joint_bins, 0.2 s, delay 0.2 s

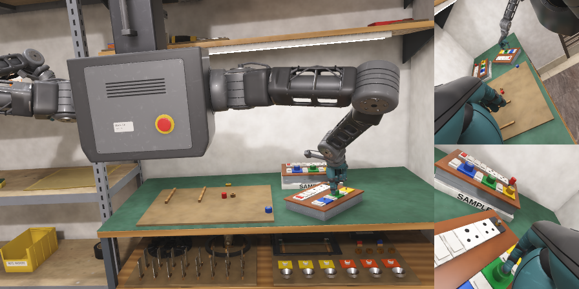R joints 89 112 -127 120 26 -32 67, 343 -542 80, 4 -1 -100, 93 -36 4, 18, tips 15 22 124, 16 68 124, 6 43 74, -10 40 66. L joints 70 121 -52 129 144 -82 -66, 263 380 418, 2 1 -100, -18 98 0, 96, tips 15 12 123, 21 -106 124, 4 -106 125, -13 -107 122. Torso joints 468. Base. Camera -923 -302 538, 97 13 -21, 12 -99 -8

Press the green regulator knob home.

125 129 135 129 135 126 123 61 128 128 128 127 129 128 128 128 128 128 128 128 128 128 128 128 128 128 128 255 128 128 128 128 128 128 128 128 128 128 128 128 128 128 128 128
